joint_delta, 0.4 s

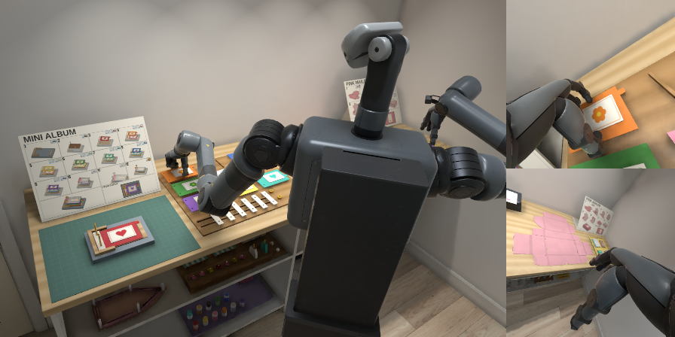R joints 27 79 -12 130 64 -82 50, 538 -282 338, 0 0 -100, 100 0 0, 96, tips 17 -13 122, 29 106 123, 6 107 125, -18 107 121. L joints 6 28 22 78 3 -64 36, 489 640 26, 0 -1 -100, -57 -82 1, 38, tips 17 -9 115, 27 -83 116, 6 -44 75, -13 -40 67. Torso joints 720. Base. Camera -700 115 847, 84 15 -52, 21 -97 7

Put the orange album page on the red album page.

R508497493498498497501500 L504499496477500521498492t500494493i500505493m500500500r500500500 B500500500
